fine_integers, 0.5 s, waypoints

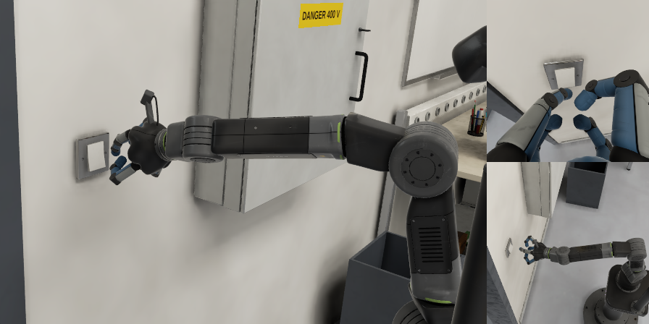R 667 103 1219, 93 -11 -34, -33 -63 -70, 8, tips 0 0 147, 23 0 108, 0 23 108, -23 0 109. Camera -188 951 1607, 52 -79 -31, -82 -57 8
66700,10302,121887,-20230,10579,-14982,754,0,-48,14700,2324,-10,10798,1,2306,10815,-2347,6,10858

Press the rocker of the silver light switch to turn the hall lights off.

59422,10817,123469,-20259,10613,-14959,762,0,-12,14691,2322,-19,10870,-7,2346,10880,-2343,8,10874
